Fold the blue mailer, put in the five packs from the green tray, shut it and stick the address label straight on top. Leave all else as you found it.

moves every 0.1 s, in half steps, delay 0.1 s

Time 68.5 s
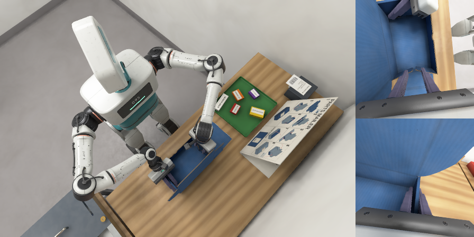C569 R475801269546567442430488430015e391721268 L505789320495600495431500572044e524717397

hold
hold
hold
hold
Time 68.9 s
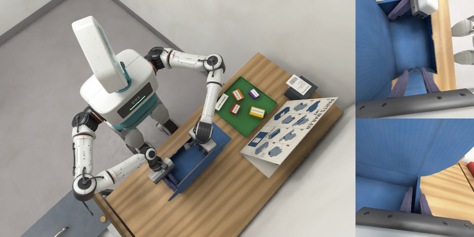C569 R475801269546567442430487430015e391721268 L505789320495600495431500572044e524717397

hold
hold
R503516492486500497510 L510484510500490500500
R503506492 L521458522499478499500
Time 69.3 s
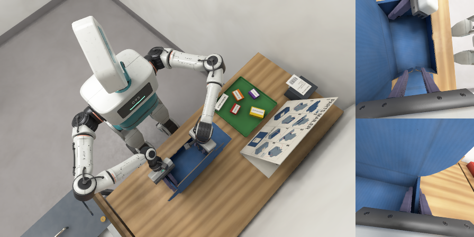C569 R475801269546567442430488430015e391721268 L505788321495600495430500572044e524717397

R500504492 L540458531492458497500
L558478539489440494460
L568492543488434493460
R500512494489502497490 L567498542488434493460
